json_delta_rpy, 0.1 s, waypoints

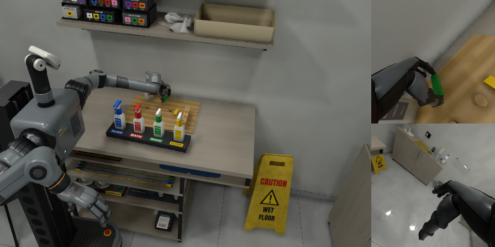R 391 -410 1210, 0 0 -100, 100 0 0, 96, tips 17 -13 122, 29 106 123, 6 107 125, -18 107 121. L 370 796 873, 0 2 -100, -24 -97 -2, 39, tips 17 -8 124, 27 -83 125, 6 -44 64, -14 -42 56. Base. Camera 760 -987 2051, -11 79 -61, 99 16 4

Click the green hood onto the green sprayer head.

{"right": {"position": {"x": -0.1, "y": -0.1, "z": 0.3}, "thumb": {"thumb_x": 0.0, "thumb_y": 0.1, "thumb_z": 0.0}}, "left": {"position": {"x": 3.1, "y": -4.0, "z": 1.2}, "rotation": {"roll": 0.0, "pitch": 0.0, "yaw": -9.5}, "grip": 0.25, "thumb": {"thumb_x": 2.0, "thumb_y": -13.3, "thumb_z": -0.3}, "index": {"index_x": -1.0, "index_y": 13.2, "index_z": -1.1}, "middle": {"middle_x": 0.0, "middle_y": 0.0, "middle_z": -0.1}, "ring": {"ring_x": 0.1, "ring_y": 0.0, "ring_z": -0.1}}, "base": {"forward": 0.3, "left": 0.0, "turn_left": 0.0}}
